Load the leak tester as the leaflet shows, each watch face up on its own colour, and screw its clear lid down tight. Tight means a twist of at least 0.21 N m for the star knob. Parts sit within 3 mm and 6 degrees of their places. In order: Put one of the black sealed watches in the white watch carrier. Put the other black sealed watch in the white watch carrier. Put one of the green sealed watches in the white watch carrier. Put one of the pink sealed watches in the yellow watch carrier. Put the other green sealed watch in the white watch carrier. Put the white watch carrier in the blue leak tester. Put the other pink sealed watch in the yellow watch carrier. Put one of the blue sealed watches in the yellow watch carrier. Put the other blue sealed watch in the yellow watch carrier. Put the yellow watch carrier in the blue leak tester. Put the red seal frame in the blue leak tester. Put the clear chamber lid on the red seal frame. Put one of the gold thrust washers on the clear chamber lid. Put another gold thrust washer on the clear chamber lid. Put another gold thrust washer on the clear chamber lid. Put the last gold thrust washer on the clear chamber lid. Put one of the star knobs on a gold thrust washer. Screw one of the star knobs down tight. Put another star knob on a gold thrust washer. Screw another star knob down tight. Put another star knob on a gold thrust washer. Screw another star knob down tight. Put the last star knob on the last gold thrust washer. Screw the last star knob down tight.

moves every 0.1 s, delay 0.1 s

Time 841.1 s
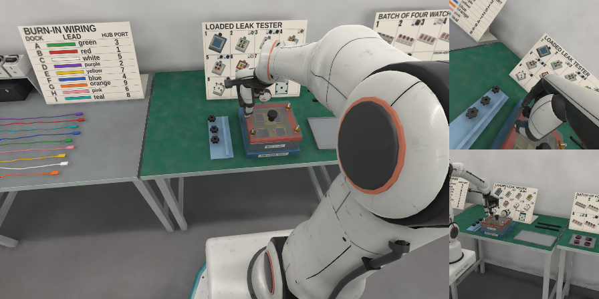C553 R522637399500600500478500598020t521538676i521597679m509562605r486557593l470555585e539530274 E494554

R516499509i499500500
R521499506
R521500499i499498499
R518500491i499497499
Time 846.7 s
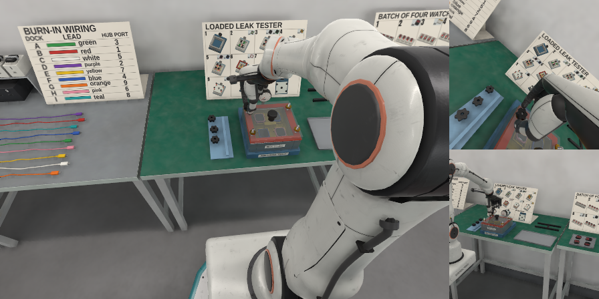C553 R525638404500600500478500598019t521538676i522594678m509562605r486557593l470555585e539530279 E494554

hold
hold
hold
hold
R501500499500492500500
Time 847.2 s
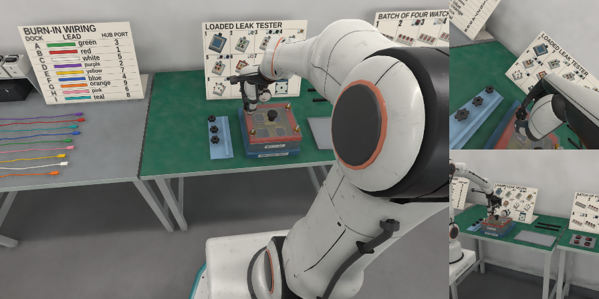C553 R525638403500600500478500598019t521538676i522594678m509562605r486557593l470555585e539530278 E494554

R500500499500484500500
R500499500500479501500
R500498501500476501500
R501498501500475501500
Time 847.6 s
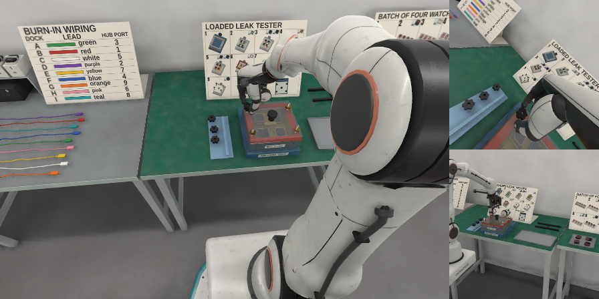C553 R525638403501600500455500589019t521538676i522594678m509562605r486557593l470555585e540531281 E494554

R501499501500474501500
R501499500500469502500
R501499500499463502500
R501499501499459501500
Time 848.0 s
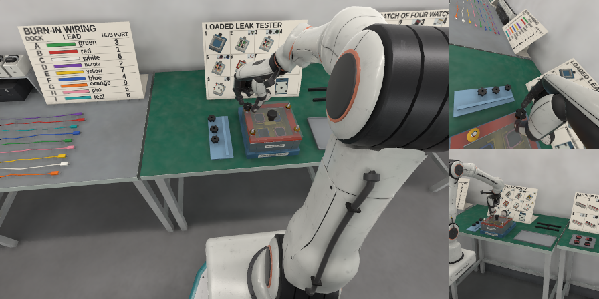C553 R525638404501600501416500554019t521538676i522594678m509562605r486557593l470555585e543534295 E494554

R501500501499458501500
R501500500499463501500
R502500500498471501500
R501499500498483501500
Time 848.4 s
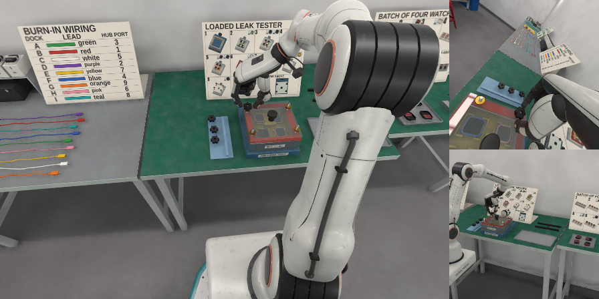C554 R525638404500600502400500507019t521538676i522594678m509562605r486557593l470555585e545539307 E494554

hold
hold
hold
R500500499
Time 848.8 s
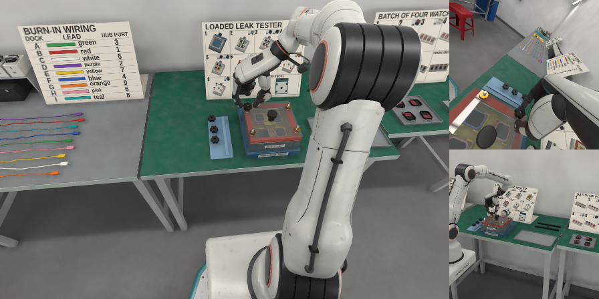C554 R526638404499600500400499497019t521538676i522594678m509562605r486557593l470555585e546542312 E494554

hold
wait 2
R501499497t500504500i499497500
R501498495500502500500
R501498495500511500500t501504500i500497500
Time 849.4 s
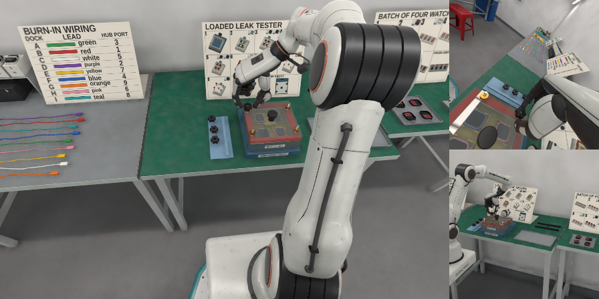C554 R526638403500600500400500498016t521540676i521593678m509562605r486557593l470555585e546542312 E494554

R500499497500523500500t500504500i500496500
R500500498500534499500
R500499498501540499500i500497499
R500499497501541499500t502513496i502487496m500500497r500500497l500500497
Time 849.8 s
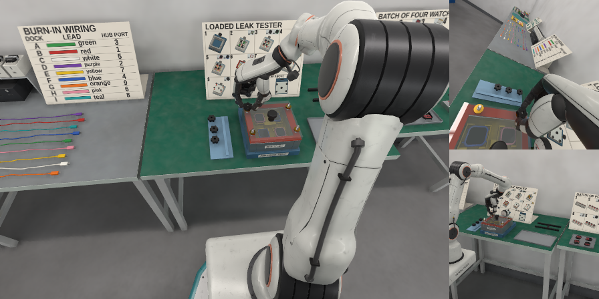C554 R526638403500600498407501537012t521543677i521592678m509561605r486557593l470555585e545537303 E494554

R500500497501540499500t503523492i504477492m500499495r500500496l501500496
R500499498502535499500t504526491i505474491r500500496l501501496
R499499498502529499500i504474491m500500495r500500496l501501496
R499499498501526499500m500500495r500500496l501501496
